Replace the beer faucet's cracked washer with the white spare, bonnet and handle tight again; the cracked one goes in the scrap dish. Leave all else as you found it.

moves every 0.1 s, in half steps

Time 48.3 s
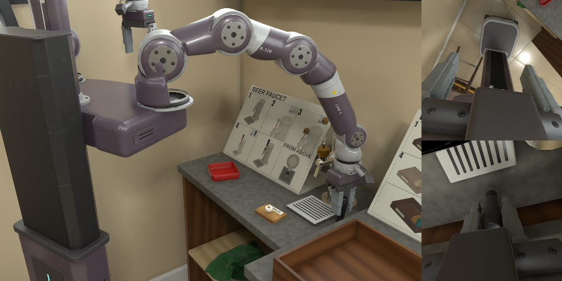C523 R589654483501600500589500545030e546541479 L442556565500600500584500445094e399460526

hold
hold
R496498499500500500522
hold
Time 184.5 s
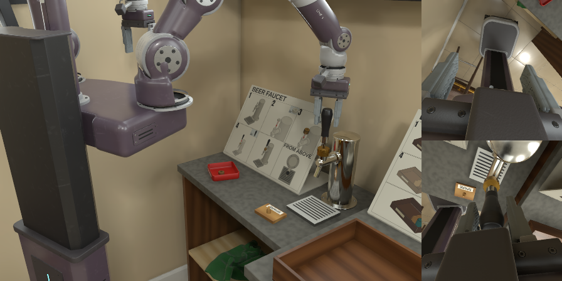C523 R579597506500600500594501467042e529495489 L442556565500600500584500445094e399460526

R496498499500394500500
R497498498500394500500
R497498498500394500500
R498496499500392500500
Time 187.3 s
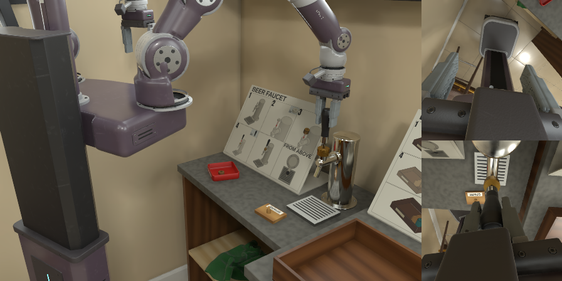C523 R579597506499600501566501425030e529495489 L441556565500600500584500445094e399460526

R500496500498602499500
R500496500498604499500
R500496500498604499500
R500498500498604499500
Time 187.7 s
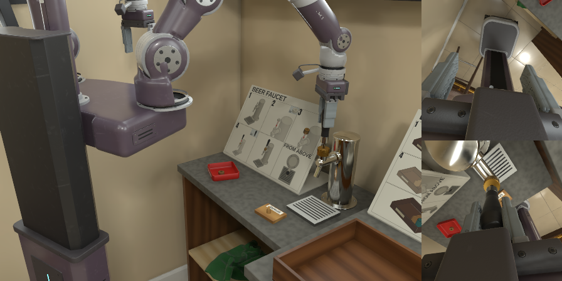C523 R579597506499600501497501400030e529495489 L441556565500600500584500445094e399460526

R498498499497602498500
R498498499497602498500
R498498499498602499500
R498498499499596502500
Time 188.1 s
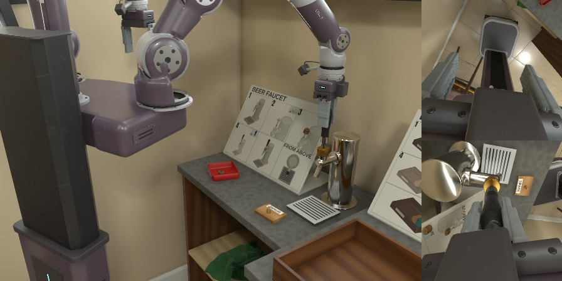C523 R579597506500600501431501428030e528494489 L441556565500600500584500445094e399460526

R498496499499580502500
R498496499499562502500
R498496499497552501500
R498496499497544501500
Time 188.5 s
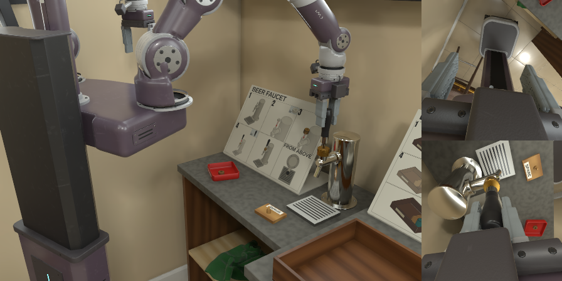C523 R579597506500600500407500463030e528495489 L441556565500600500584500445094e399460526

R498496499500538500500
R498496499500530500500
R498498499500526500500
R497498501500520500500
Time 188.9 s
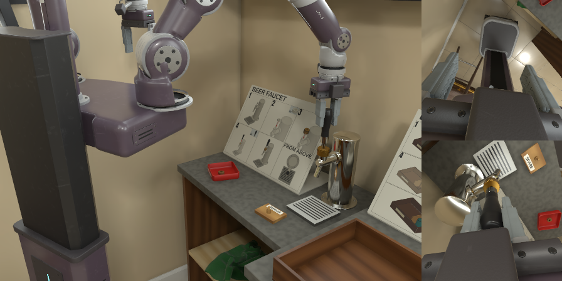C523 R579597506500600500402500482030e529495489 L441556565500600500584500445094e399460526

hold
hold
R497498501501502498532
hold
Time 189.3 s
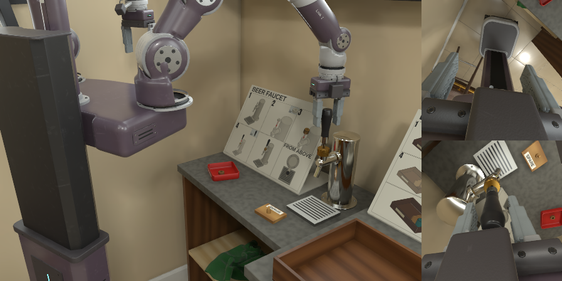C523 R579597506500600500401500484061e528495489 L442556565500600500584500445094e399460526

R498498499500502500500
R498496499
hold
hold
hold
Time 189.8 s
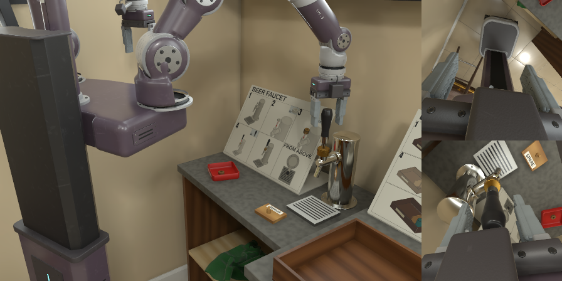C523 R580597506500600500401500485062e529495489 L442556565500600500584500445094e399460526

R496484499500500500532
R496468499
R497446498
R495432497
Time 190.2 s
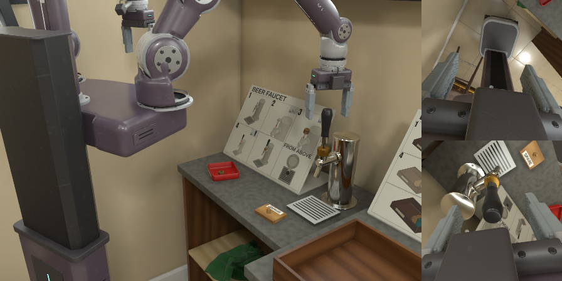C523 R579589506500600500401500485094e526491488 L442556565500600500584500445094e399460526

R492432497
R484446495
R466470490
R445484481
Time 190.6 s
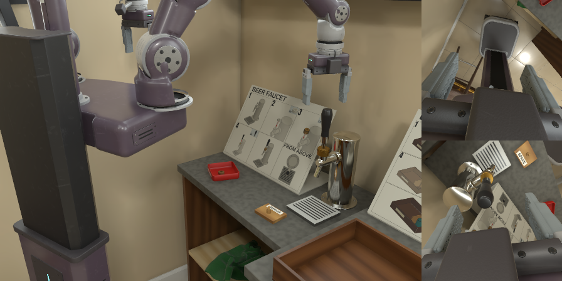C523 R575580504500600500401500485094e521484486 L442556565500600500584500445094e399460526

R422494473
R405496466
R405498466
R416498471
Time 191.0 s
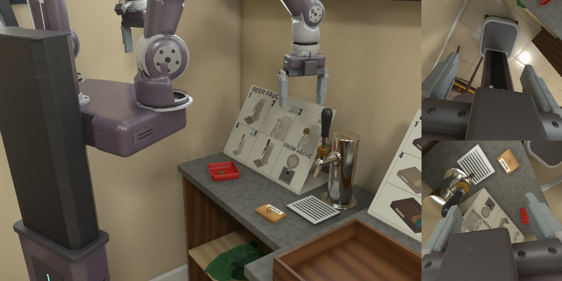C523 R557580498501600501401501485094e509476482 L441556565500600500584500445094e399460526

R436498477
R455500485
R473500490
R486498496
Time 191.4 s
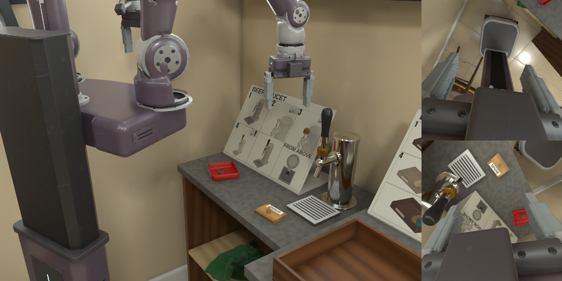C523 R549580495500600500401501485094e502473480 L441556565500600500584500445094e399460526

R492498497
hold
hold
hold
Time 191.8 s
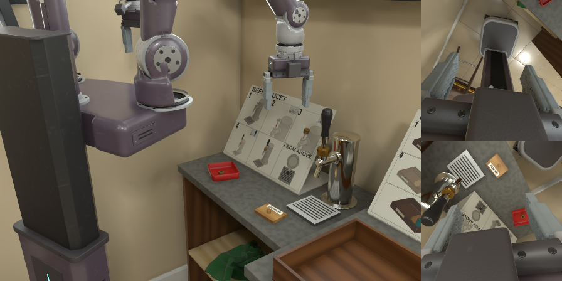C523 R548580495500600500401500485094e502473479 L441556565500600500584500445094e399460526

hold
hold
hold
hold
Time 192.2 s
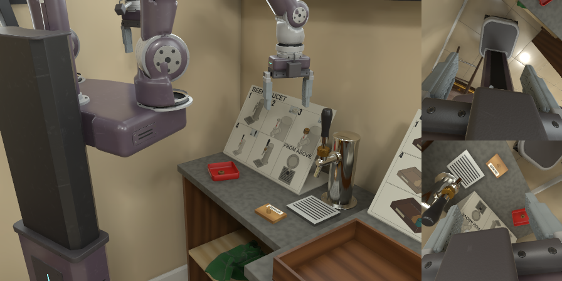C523 R548580495500600500401500485094e502473479 L441556565500600500584500445094e399460526

done
